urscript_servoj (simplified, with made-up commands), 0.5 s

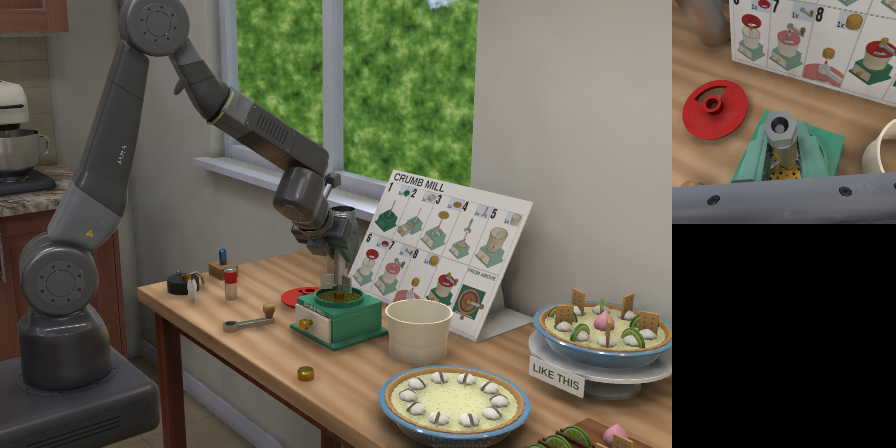R joints 15 31 94 63 31 91, 596 -69 1027, 66 30 -69, 42 -91 0, 21. Torso joints 502. Base. Camera -329 -1253 1500, 59 76 -26, 79 -61 0
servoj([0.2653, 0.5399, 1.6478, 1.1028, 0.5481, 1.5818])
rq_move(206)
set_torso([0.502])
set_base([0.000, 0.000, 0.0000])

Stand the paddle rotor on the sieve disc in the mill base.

servoj([0.2751, 0.5803, 1.6545, 1.1731, 0.5356, 1.4933])
rq_move(255)
